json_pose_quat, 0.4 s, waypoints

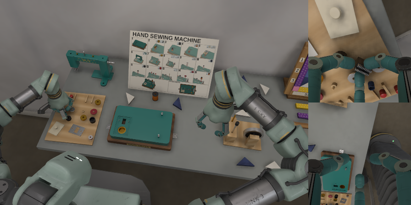R 411 -328 290, 0 0 -100, -94 34 0, 41, tips 0 -29 147, 25 15 146, -25 15 146. L 530 330 22, 0 0 -100, -1 100 0, 18, tips 0 17 133, 15 -9 133, -14 -9 133. Base. Camera -35 -185 1047, 56 8 -83, 15 -99 1
{"right": {"position": [0.411, -0.328, 0.290], "rotation": [0.000, -0.572, 0.820, -0.002], "gripper": 0.041, "thumb": [0.000, -0.029, 0.147], "index": [0.025, 0.015, 0.146], "middle": [-0.025, 0.015, 0.146]}, "left": {"position": [0.530, 0.330, 0.022], "rotation": [0.002, 0.003, -1.000, -0.002], "gripper": 0.018, "thumb": [0.000, 0.017, 0.133], "index": [0.015, -0.009, 0.133], "middle": [-0.014, -0.009, 0.133]}, "base": [0.000, 0.000, 0.000]}

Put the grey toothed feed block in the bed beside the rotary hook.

{"right": {"gripper": 0.042, "thumb": [0.000, -0.028, 0.146], "index": [0.025, 0.015, 0.147], "middle": [-0.025, 0.015, 0.147]}, "left": {"position": [0.530, 0.330, 0.020], "gripper": 0.000, "thumb": [0.000, 0.004, 0.123], "index": [-0.002, 0.001, 0.119], "middle": [0.003, 0.002, 0.118]}}
